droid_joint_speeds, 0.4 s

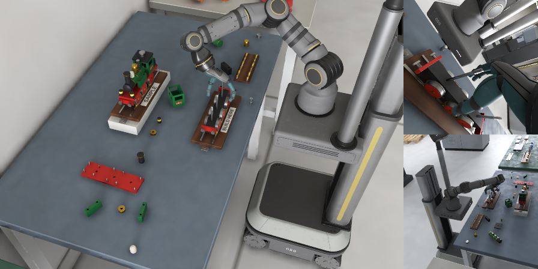R joints 30 56 77 85 -20 100 -136, 384 160 98, -2 21 -98, -100 -3 1, 69, tips 12 -2 105, 20 80 106, 6 79 106. Torso joints 466. Base. Camera 99 1191 1061, 22 -64 -74, -95 -32 -1

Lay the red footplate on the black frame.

[0.00, 0.00, -0.01, 0.00, 0.00, -0.01, 0.00, 0.15, 0.000, 0.000, 0.000, 0.000, 0.000, 0.000, 0.000, 0.000, 0.000, 0.000, 0.000, 0.000, 0.000]
